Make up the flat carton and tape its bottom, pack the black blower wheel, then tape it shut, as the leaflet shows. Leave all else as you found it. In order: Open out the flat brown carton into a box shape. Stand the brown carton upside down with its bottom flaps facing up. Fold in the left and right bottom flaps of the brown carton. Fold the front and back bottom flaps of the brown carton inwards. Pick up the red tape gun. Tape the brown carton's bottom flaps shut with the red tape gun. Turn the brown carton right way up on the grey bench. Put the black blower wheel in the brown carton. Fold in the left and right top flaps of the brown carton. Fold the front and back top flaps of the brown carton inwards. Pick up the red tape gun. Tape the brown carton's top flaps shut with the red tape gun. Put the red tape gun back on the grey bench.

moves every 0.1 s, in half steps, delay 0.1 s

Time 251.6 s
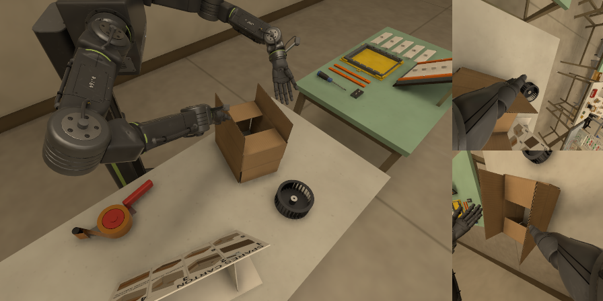C551 R497636413512495599523597502024t546587562i522618585m504629585r485622582l466604570e437584321 L563636435513495401477403502026t547413563i523379581m503371585r485379582l467399574e488603519

R558494528 L434494475
R563496532 L429494474
R562502530 L427502475
R560510532i503502497 L428512472l498499498
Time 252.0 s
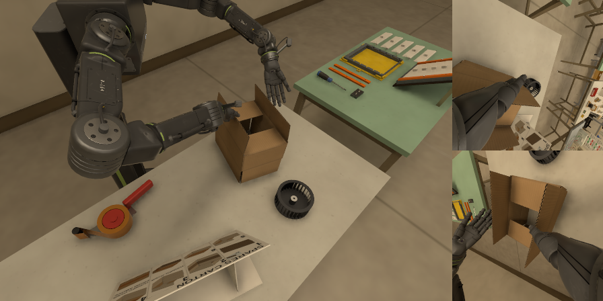C551 R506636417511495599522597502024t546587562i519619584m504629585r485622582l466604570e444588323 L554635431513496401476403501026t547413563i523379581m503371585r485379582l469397573e487601524

R556520529i504502497 L429522471l497499498
R554530529i504502497e561530526 L435534472
R549542525i508501497m500500501 L443546476
R541552521i506502496 L453556481l491500498
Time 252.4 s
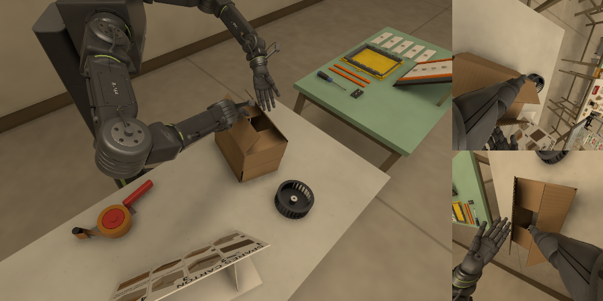C551 R516639420512496599522598502024t546587562i520619583m501629585r485622582l466604570e453593326 L544639427513496401475403501026t547413563i523379581m503371585r486379582l472397572e486599527

R530564519i502500500m504500501 L465564488l493500497
R521564513m504498502 L477562491l493499497
R511548509i499500500m505497502 L487546495l499500499
Ri499500499m504501498 Lr496498498l501500500
